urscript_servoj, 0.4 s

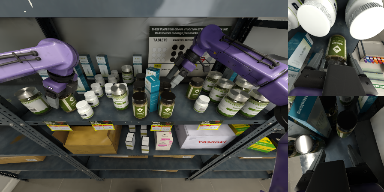R joints 123 38 79 73 -13 -106 -15, 559 -136 1299, 4 49 -87, 100 -5 2, 73. L joints 162 47 41 107 -24 -133 -14, 444 344 1282, 9 49 -87, -98 17 0, 76. Torso joints 826. Base. Head 0 40. Camera 135 -1 1551, 77 0 -64, 0 -100 0
servoj([2.1541, 0.6613, 1.3829, 1.2783, -0.2204, -1.8418, -0.2585]) # right
rq_move(56) # right
servoj([2.8252, 0.8121, 0.7196, 1.8725, -0.4125, -2.3274, -0.2457]) # left
rq_move(48) # left
set_torso([0.826])
set_base([0.000, 0.000, 0.0000])
set_head([-0.0002, 0.6976])

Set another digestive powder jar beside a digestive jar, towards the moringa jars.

servoj([2.1253, 0.5715, 1.3870, 1.1612, -0.2027, -1.8765, -0.2971]) # right
servoj([2.8280, 0.8510, 0.7174, 1.8326, -0.3944, -2.3398, -0.2110]) # left
set_base([0.000, 0.000, -0.0001])
